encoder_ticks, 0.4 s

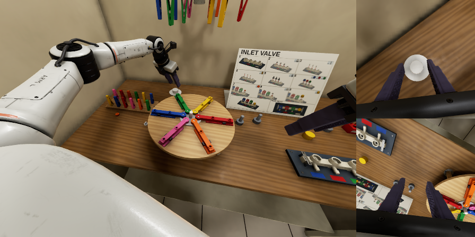R joints 135 43 -106 118 107 -77 37, 433 -138 234, 36 10 -93, -55 83 -12, 50. L joints 96 40 -102 50 -80 59 -4, 716 369 72, 45 -10 -89, -22 -98 -1, 54. Torso joints 324. Base. Head 28 46. Camera 142 38 444, 61 33 -72, 47 -88 0
3585,2542,843,3392,3270,1167,2470,50,3135,2499,885,2616,1139,2716,2008,54,324,0,0,2048,2367,2570

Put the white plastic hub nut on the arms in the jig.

3584,2542,843,3392,3271,1167,2469,50,3132,2497,879,2621,1125,2696,2052,54,324,0,0,2048,2367,2571
